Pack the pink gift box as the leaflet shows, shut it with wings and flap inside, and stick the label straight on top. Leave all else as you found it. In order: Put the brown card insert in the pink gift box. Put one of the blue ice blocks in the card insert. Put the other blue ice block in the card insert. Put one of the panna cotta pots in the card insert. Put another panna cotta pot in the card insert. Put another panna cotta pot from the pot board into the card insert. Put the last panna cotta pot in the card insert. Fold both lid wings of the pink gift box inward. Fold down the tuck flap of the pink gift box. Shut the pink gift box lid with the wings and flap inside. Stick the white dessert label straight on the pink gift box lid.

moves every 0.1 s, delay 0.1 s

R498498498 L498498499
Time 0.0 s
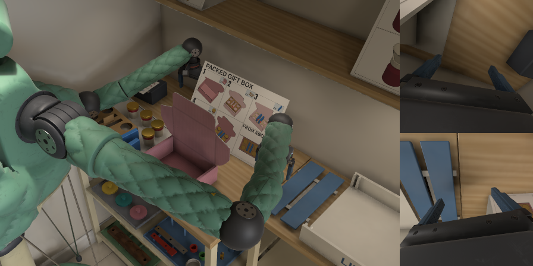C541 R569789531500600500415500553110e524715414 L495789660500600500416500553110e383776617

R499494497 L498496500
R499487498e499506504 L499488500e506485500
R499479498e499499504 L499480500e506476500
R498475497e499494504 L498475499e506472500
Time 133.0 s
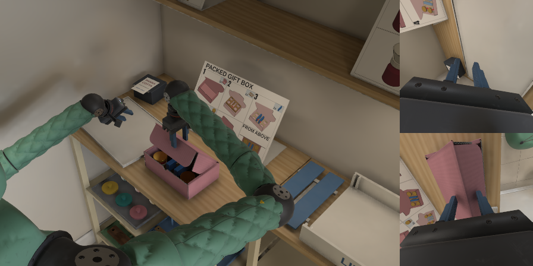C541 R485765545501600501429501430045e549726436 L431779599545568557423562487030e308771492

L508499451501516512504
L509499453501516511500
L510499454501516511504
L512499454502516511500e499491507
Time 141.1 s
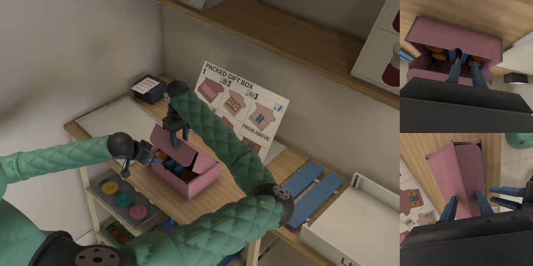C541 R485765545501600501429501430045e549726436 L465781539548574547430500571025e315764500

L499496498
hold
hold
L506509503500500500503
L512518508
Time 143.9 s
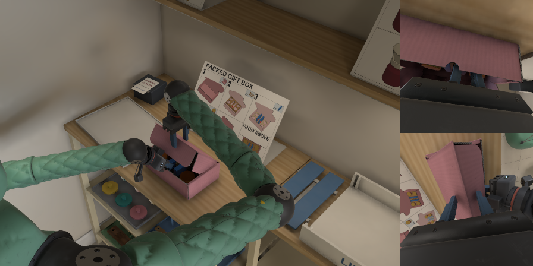C541 R485766545501600501429501430045e549726436 L474795548548574547431500572019e324767499

hold
L498498500
L498498501
hold
L498499501
hold
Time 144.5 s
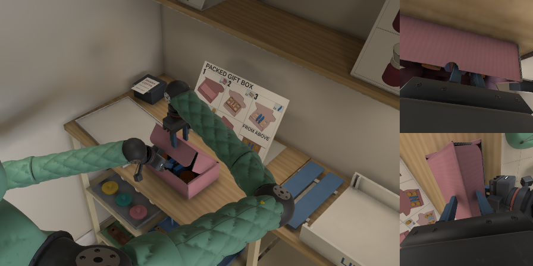C541 R485766545501600501429501430045e549726436 L474795549548574547431500572019e323767499

hold
hold
L499498499500500500500
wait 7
L499498499500500500510
L499498499500500500506
hold
hold
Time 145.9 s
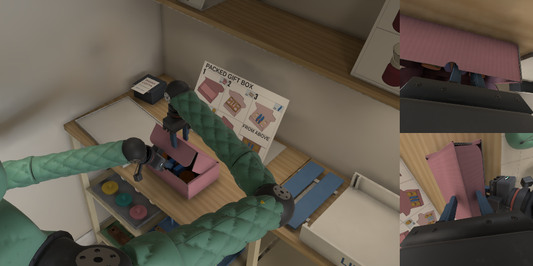C541 R485766545501600501429501430045e549726436 L474795549549574546431501572027e323767499

L499498498
L495493496501499500500
L491487493
L489484491
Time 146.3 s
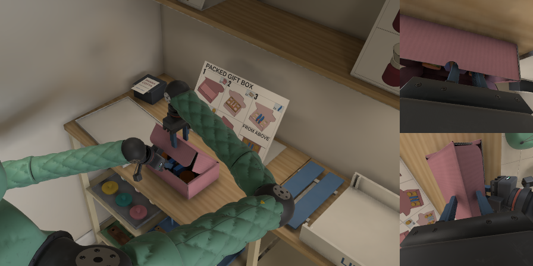C541 R485766545501600501429501430045e549726436 L473795548548574546431500572025e323767499

L490484490
L490484490
L490484490
L491484490
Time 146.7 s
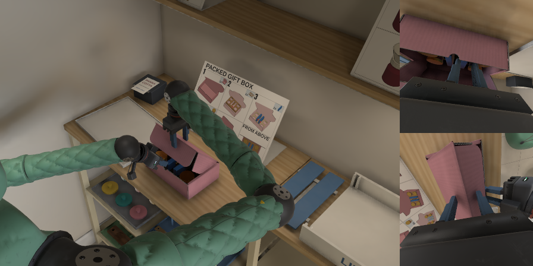C541 R485766545501600501429501430045e549726436 L468788544548574547430500571025e318766499

L491485491
L493487493
L495489494
L497491496
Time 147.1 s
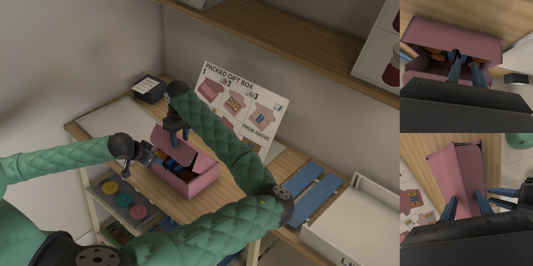C541 R485766545501600501429501430045e549726436 L465783541548574547430500571025e315765499

L497492497
hold
hold
hold
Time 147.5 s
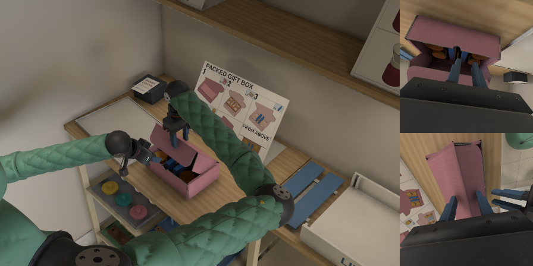C541 R485766545501600501429501430045e549726436 L463779540548574547430500571025e314764500

L504505501500500501500e507499503
L508512504500500501503
L510514506
L510514506499500500500
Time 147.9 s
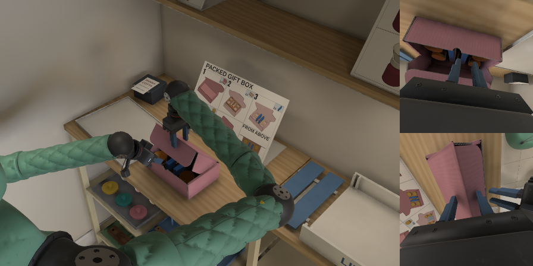C541 R485766545501600501429501430045e549726437 L465782541547574547430499572025e316764500

L508512506
L507511506
L507509505
L507509505
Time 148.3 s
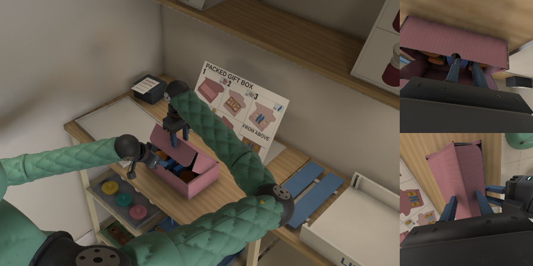C541 R485766545501600501429501430045e549726437 L469788544547575546430500571028e320766499

L506510506
L505509506
L506509505
L506508505
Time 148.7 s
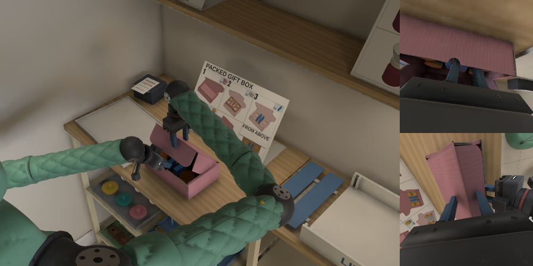C541 R485766545501600501429501430045e549726437 L472793547547575546430500572028e323767499

L504504502
hold
L499499499
L499499499500500500472
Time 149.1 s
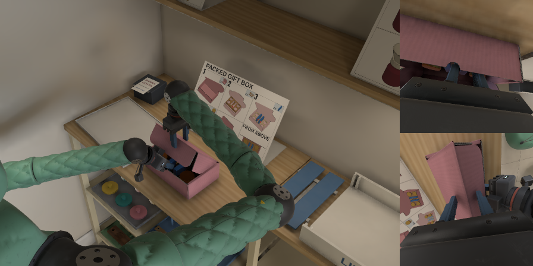C541 R485766545501600501429501430045e549726437 L474796548547575546430500572028e325768499

hold
hold
hold
hold
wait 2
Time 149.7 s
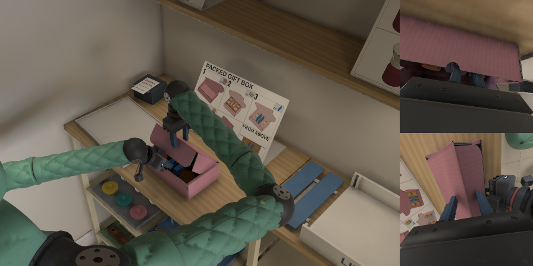C541 R485766545501600501429501430045e549726437 L474796548547575546430500572019e325768499

hold
hold
L500498499
L500498498
L501498498
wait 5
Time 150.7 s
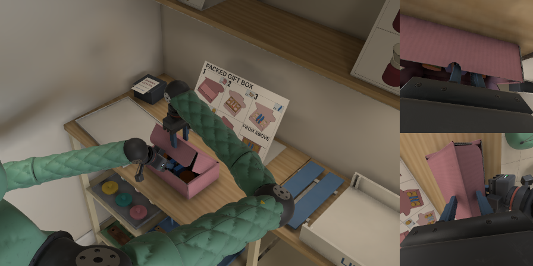C541 R485766545501600501429501430045e549726437 L474796548547575546430500572019e325768499

hold
hold
L500498498
hold
L500499498
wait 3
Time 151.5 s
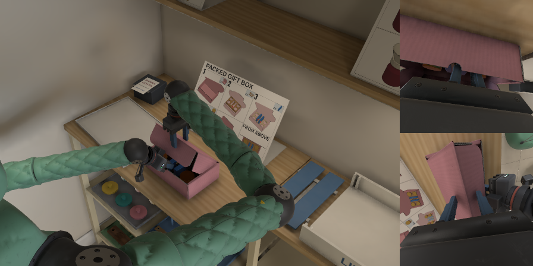C541 R485766545501600501429501430045e549726436 L474796548547575546430500571019e325768499

hold
L500498499500500500510
L500498499500500500506
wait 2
L497496497
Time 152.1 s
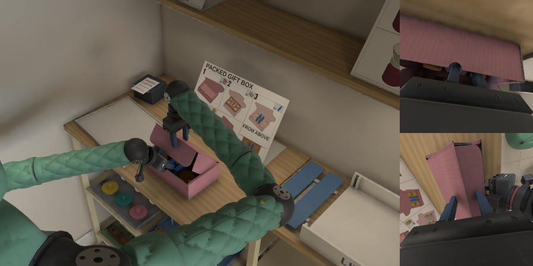C541 R485766545501600501429501430045e549726437 L475795548547575546430500571025e325768499

L493490493e496496502
L491485491e494494503
L490483490e494495503
L491483489e495497502
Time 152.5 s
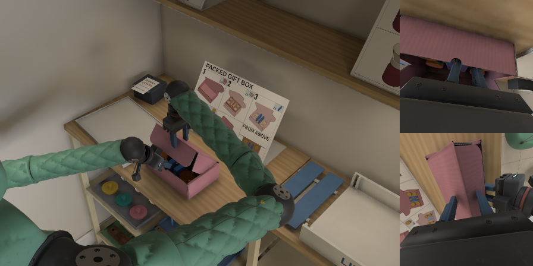C541 R485766545501600501429501430045e549726436 L472792546547575546430500571025e323767499

L491484490e495497502
L491484491e494496502
L491484491
L492485491
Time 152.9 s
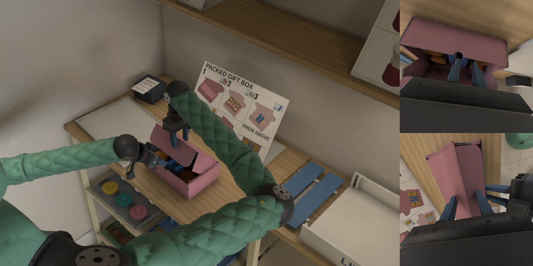C541 R485766545501600501429501430045e549726436 L468785541547575546430500571025e319765500

L494488493
L496490495
L496491497
L497493498
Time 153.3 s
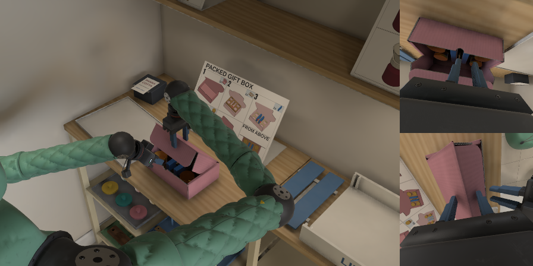C541 R485766545501600501429501430045e549726436 L465780539547575546430500571025e317764500

L499495498
hold
hold
L500499499
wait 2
L506497488502500496500
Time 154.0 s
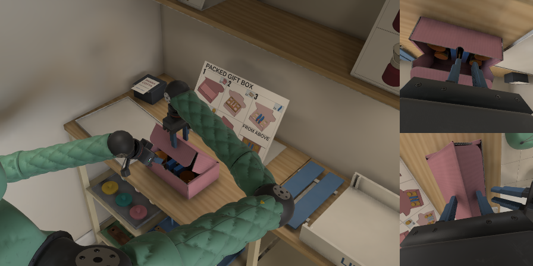C541 R485766545501600501429501430045e549726436 L465779538547575546430500571025e316764500

L513496475503499492495
L521495465504499489500
L528494460505499486488e515527481
L533495460505499484500e520529477
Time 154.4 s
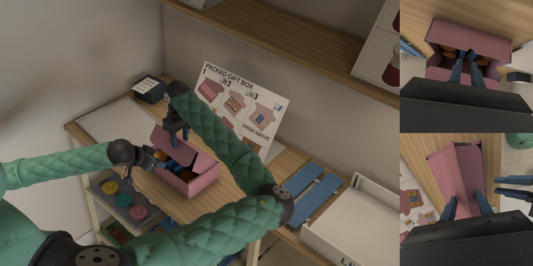C541 R485766545501600501429501430045e549726436 L470778530554568549430504571020e318770496

L533495464506499485500e522530475
L531498470505499487500e522528476
L526501479504499489496e520522480
L521506495503499493500e516512489
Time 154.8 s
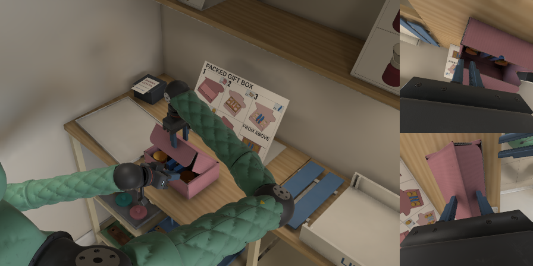C541 R485766545501600501429501430045e549726437 L484777514566551555431514570013e327782486

L517510509
L516509517
L515509520500500500491
L511510514
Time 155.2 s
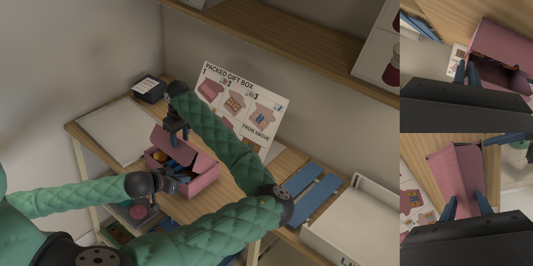C541 R485766545501600501429501430045e549726437 L493781517568546557431517570009e333786483

L505511506
L501511502
L500508501
L500506500
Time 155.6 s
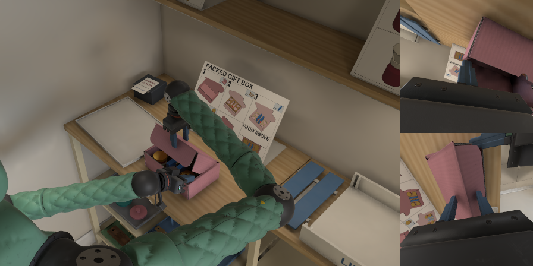C541 R485766545501600501429501430045e549726437 L497786521568546557431517570000e336786482

L500508500
hold
hold
hold
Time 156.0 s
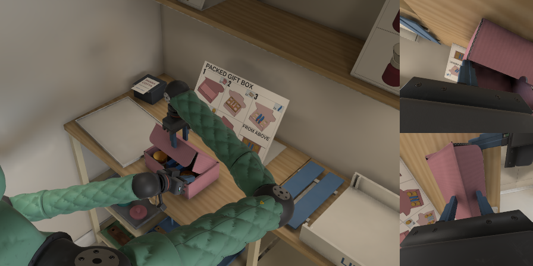C541 R485765544501600501429501430045e549726437 L497786521569545557431517570000e336787481

L500510501e501497504
L501513501
hold
hold
